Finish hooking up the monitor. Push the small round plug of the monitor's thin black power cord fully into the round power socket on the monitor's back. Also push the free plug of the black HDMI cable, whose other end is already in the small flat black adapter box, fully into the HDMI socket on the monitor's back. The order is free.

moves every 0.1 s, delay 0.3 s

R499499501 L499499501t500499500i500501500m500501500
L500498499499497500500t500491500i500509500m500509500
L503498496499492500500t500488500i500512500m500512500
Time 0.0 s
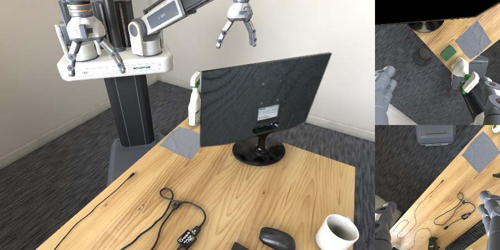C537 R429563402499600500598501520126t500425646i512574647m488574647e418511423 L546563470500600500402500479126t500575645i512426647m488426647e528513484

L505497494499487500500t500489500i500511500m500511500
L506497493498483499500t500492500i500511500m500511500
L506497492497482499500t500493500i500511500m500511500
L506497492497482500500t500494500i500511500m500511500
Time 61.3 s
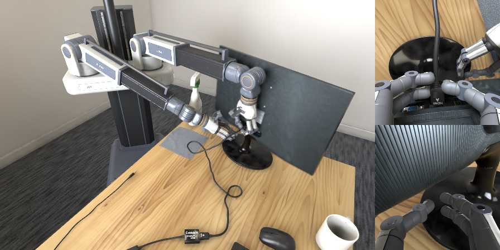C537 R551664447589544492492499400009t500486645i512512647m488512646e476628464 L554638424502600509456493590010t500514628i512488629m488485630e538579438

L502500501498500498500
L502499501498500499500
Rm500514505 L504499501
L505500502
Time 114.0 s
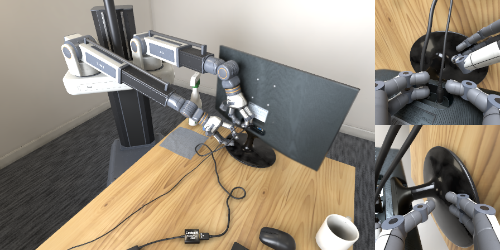C537 R547659434583548471453588509020t500488646i512521649m488529651e477622463 L555637432532591475453538580021t500520629i512481630m488482630e519582466

R453477509500501501500m500472497 L481475497501501500500t500507500i500493500m500493500
R454476501500503502500m500471496 L486481496502504501500t500509500i500491500m500490500
R456475494500504503500m500479496 L491486494504508503500
R456474491500504503500 L493485491506511504500m500495500
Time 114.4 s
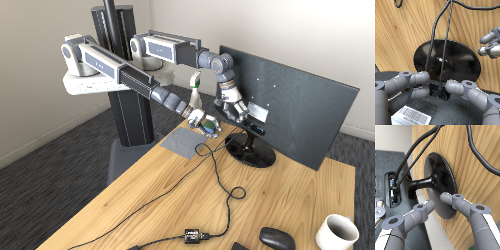C537 R528652440583547471453588508019t500488646i512512647m488537651e459616470 L548629430532591475453538580021t500520629i512481630m488482630e514576465

R456475489500505503500 L492482489507513504500
R456477487500506503500 L490481489506514504500
R457480483500506503500 L490482489506515504500
R459485476501508503500 L491482489507515504500
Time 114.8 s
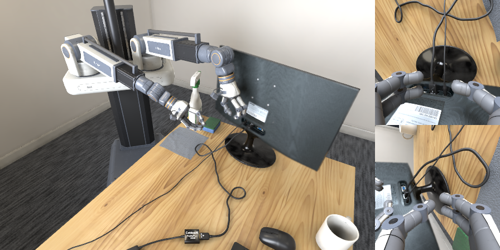C537 R509641437579551466450586511006t500488645i512511647m488512647e442605472 L544622427525594478462530588039t500528629i512473630m488472631e513569461

R461489470501510502500 L491482489507514504500
R461491468501511502500 L492483489507514504500
R460491468501511502500 L493484489507514504500
R460492469501511502500 L493484489507514504500
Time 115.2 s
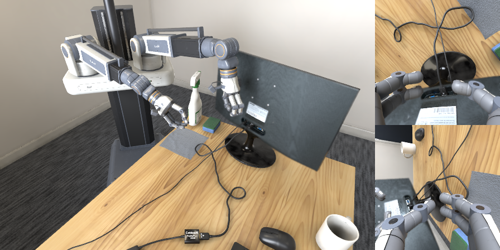C537 R491634428573554459448583518006t500488645i512511647m488511647e429596470 L540615422515597483481520596039t500529629i512472630m488472631e516561453

R459494470501511502500 L493484490507514504500
R459495470501511502500 L493484490507515504500
R461496472501510502500 L494485490506514504500
R465497476501509502500 L494487492505511503500
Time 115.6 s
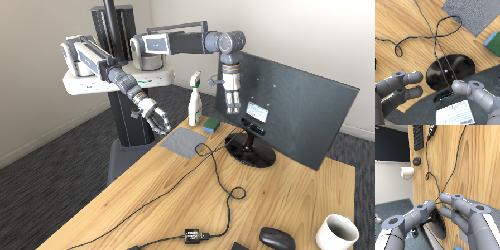C537 R474631414564557449449582528006t500488645i512511647m488511647e419592465 L537608418507599491501509600039t500529629i512472630m488472631e519554444

R473497483501507501500 L496491495504507502500
R486498492 L498495498
hold
hold
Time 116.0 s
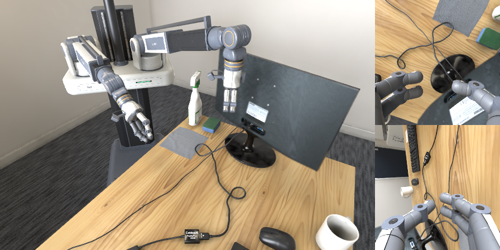C537 R458629402555560442451580536006t500488645i512511647m488511647e410590459 L534603414501600499519500598039t500529629i512472630m488472631e521549435

hold
hold
L499499502
R500500501 L498498503
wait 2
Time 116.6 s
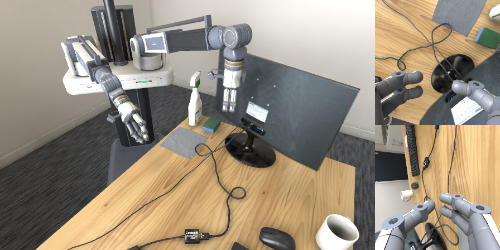C537 R456629401554560441452580537006t500488645i512511647m488511647e408590458 L534602413500600501521499598039t500529629i512472630m488472631e521548433

hold
Lt500502502i500498502m500498502
Lt500511510i500488510m500489510
Lt500526516i500472516m500472516
Lt500534514i500465514m500465514
Lt500534507i500470507m500470507
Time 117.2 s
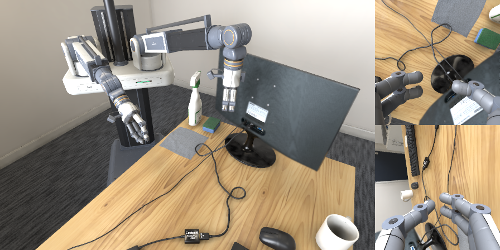C537 R456630401554560441452580537006t500488645i512511647m488511647e409590458 L534602414500600500521499598040t500529630i512472631m488472631e521548434

hold
Lt500511499i500490499m500490499
hold
Lt500501499
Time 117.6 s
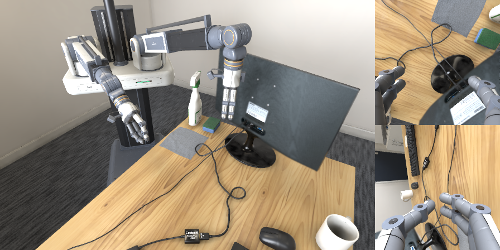C537 R456630401554560441452580537006t500488645i512511647m488511647e409590458 L534602414500600500521499598111t500564647i512436647m488436648e521548434

R499497501 L499497501
R499491501e500493500 L499491501e501493500
R500484501e500485500 L499484501e501485500
R500478501e500479500 L500477501e501479500
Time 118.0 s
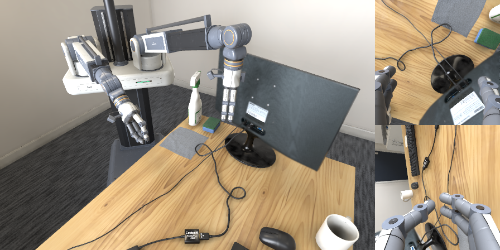C537 R456630401554560441452580537006t500488645i512511647m488511647e409590458 L534602414500600500521499598126t500574646i512427647m488426647e521548434

R499473501e500475500 L500473501e501475500
R499472501e500474500 L499472501e501474500
R499474501e500476500 L499474501e500476500
R499477501e500478500 L499477501e500479500
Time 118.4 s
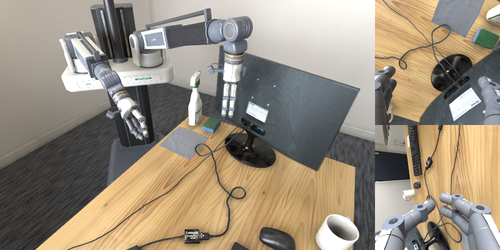C537 R456624401554560441452580537006t500488645i512511647m488511647e409584458 L534596414500600500521500598126t500575645i512427647m488426647e521542434

R499477500e500479500 L499477501e501479500
R500477500e500479499 L499477501e501479500
R500479501e500480500 L499478501e501480500
R499478501e500479500 L499478501e501479500
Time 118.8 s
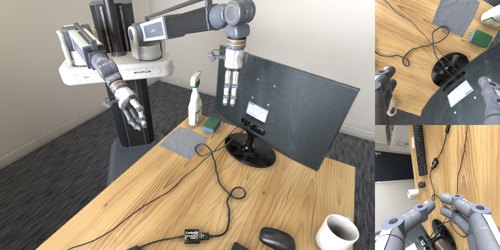C537 R456613401554560441452580537006t500488645i512511647m488511647e409574458 L534586414500600500521500598126t500575645i512427647m488426647e521531434

R499479501e500480500 L499480501e501481500
R499485501e500485500 L499485501e501486500
R500493501
hold
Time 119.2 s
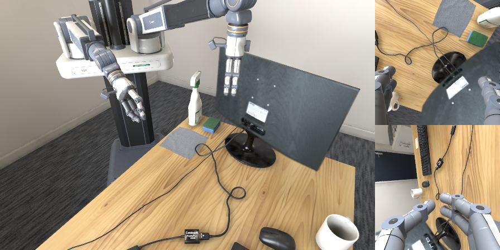C537 R456604401554560441452580537006t500488645i512511647m488511647e409564458 L534576414500600500521500598126t500575645i512427647m488426647e521522434

hold
hold
L499497501
L500496501500501500500t500496500i500503500m500503500
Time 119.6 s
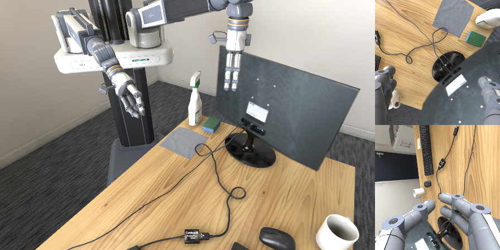C537 R456600401554560441452580537006t500488645i512511647m488511647e409560458 L534573414500600501521499598126t500575645i512427647m488426647e521519434

L506490504500504500500t500488500i500512500m500512500
L514483509499509499500t500488500i500512500
R499498501 L520477512499512498500t500490500i500511500m500510500
L523474514499514497500t500493500i500511500m500510500
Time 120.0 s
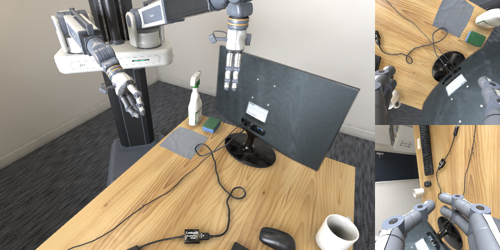C537 R456600401554560441452580537006t500488645i512511647m488511647e409560458 L534573414500600501521499598126t500574646i512427647m488427647e521518434

L526476515499516497500t500495500i500511500m500511500
L528481515499516497500t500495500i500511500m500510500
L530485516499516497500t500494500i500511500m500510500
L530489516499516497500t500493500i500511500m500511500
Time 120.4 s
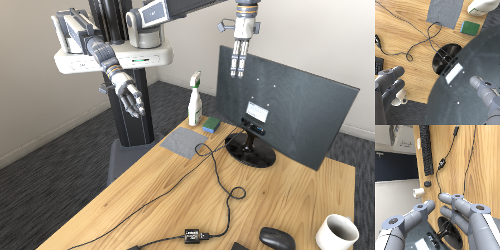C537 R456600401554560441452580537006t500488645i512511647m488511647e409560458 L542564418503600499537500593101t500560646i512442647m488441647e526511438

L530491517498515497500t500492500i500511500m500511500
L531492517498515497500t500491500i500510500m500511500
L532496517499515497500t500491500i500505500m500505500
L532502517499514497500t500491500i500504500m500505500
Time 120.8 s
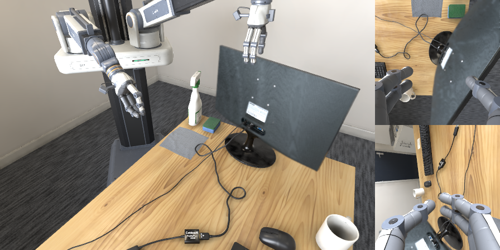C537 R456600401554560441452580537006t500488645i512511647m488511647e409560458 L555558425506600497558499581081t500553646i512456647m488454647e536506445

L526508515499511498500t500492500
L518511512500508499500t500500499i500503499m500502499
L509508507500504499500t500494499i500507499m500508499
Lt500498500i500501500m500501500
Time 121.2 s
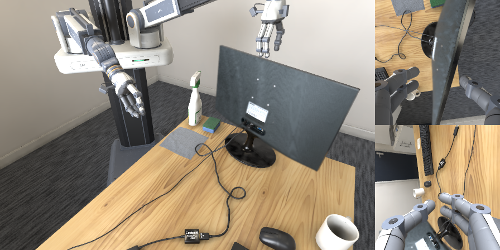C537 R456600401554560441452580537006t500488645i512511647m488511647e409560458 L569557431509599493575498567062t500543646i512464647m488463647e547505452

Lt500490499i500505499m500506499
L498498501500500500500t500498500i500497500m500498500
L499499501t500498500i500503500m500503500
L498503500t500496501i500504501m500504501
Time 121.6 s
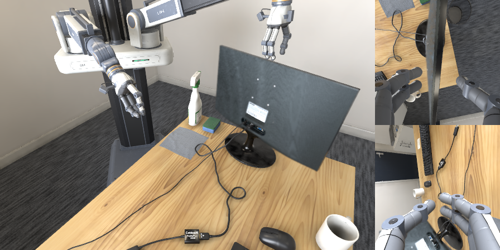C537 R456600401554560441452580537006t500488645i512511647m488511647e409560458 L575561435510599492579498561053t500538645i512468646m488467646e551508456

L498509499
L497513499501500501500t500495500
L497515499t500496499i500503499m500503499
L497515499t500498500i500501500m500501500
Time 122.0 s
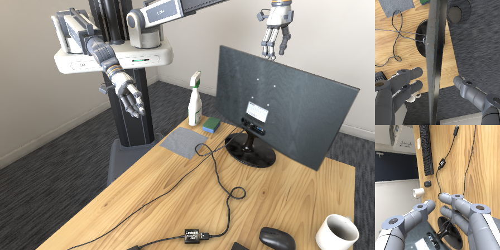C537 R456600401554560441452580537006t500488645i512511647m488511647e409560458 L575562435509599492579498561046t500533645i512470646m488470647e551509456

L498512499501500500500t500499500
L498506500
hold
hold
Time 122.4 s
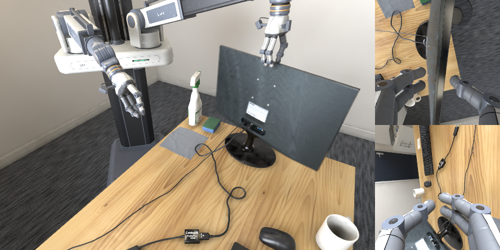C537 R456600401554560441452580537006t500488645i512511647m488511647e409560458 L574569434508599493579498561037t500528645i512474646m488474647e551515455

Lt500495500i500505500m500506500
hold
Lt500495500i500506500m500506500
Lt500495500i500506500m500506500
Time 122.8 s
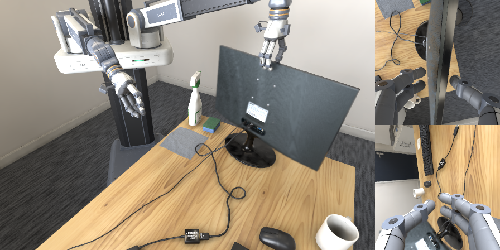C537 R456600401554560441452580537006t500488645i512511647m488511647e409560458 L574571434508599494579497561037t500528645i512474647m488473647e551516454

Lt500495500i500505500m500506500
Lt500495500i500506500m500506500
Lt500499500i500506500m500506500
Lt500501500i500506500m500506500
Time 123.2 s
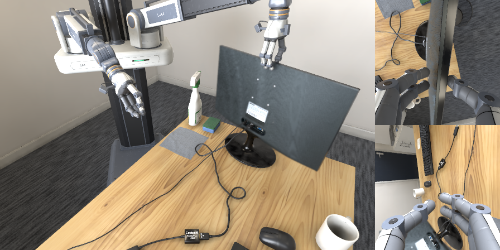C537 R456600401554560441452580537006t500488645i512511647m488511647e409560458 L574571434508599494579497561025t500522645i512480647m488480647e551516454

Li500506500m500506500
Li500506500m500506500
L499499501i500503499m500501499
Lt500485494i500510495m500510495
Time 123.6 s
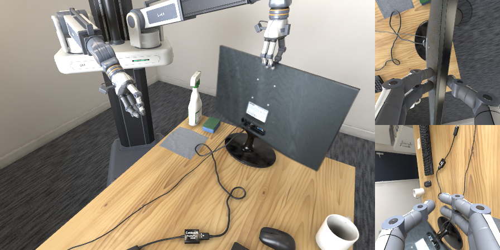C537 R456600401554560441452580537006t500488645i512511647m488511647e409560458 L574571434508599494579497561016t500520646i512487647m488488647e551516454

Lt500471486i500519490m500520489
Lt500462476i500528483m500529483
Lt500463478i500528484
Lt500464478
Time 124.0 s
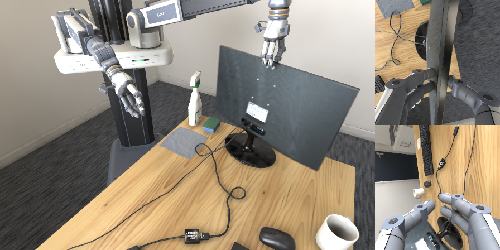C537 R456600401554560441452580537006t500488645i512511647m488511647e409560458 L573571433508599494579497561012t500519645i512490646m488490646e550517454

L499498501500500500500
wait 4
L499497501
hold
hold
L499495501
L499493501
L499491501
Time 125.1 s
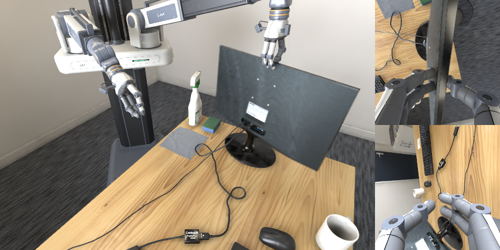C537 R456600401554560441452580537006t500488645i512511647m488511647e409560458 L574571434508599493579498561010t500518645i512490646m488491646e551517454

L498490501
L498490501499496499500
L498490501499492500500
L498490501499487500500
L498490501499482500500
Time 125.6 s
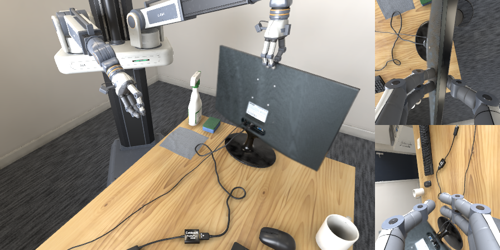C537 R456600401554560441452579537006t500488645i512511647m488511647e409560458 L574571434507600493579498561010t500518645i512490646m488490646e551516454

L498491501499480500500
L498491502499480501500
L498491502499480501500
L498492502499479500500
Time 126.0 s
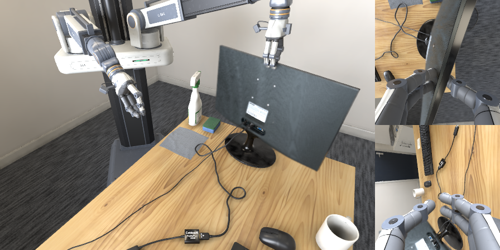C537 R456600401554560441452580537006t500488645i512511647m488511647e409560458 L574570433507599493565501576010t500518645i512493645m488489647e551516454

L498492502499478500500
L499492502499479500500
L499492502499479501500
L498492502499479501500
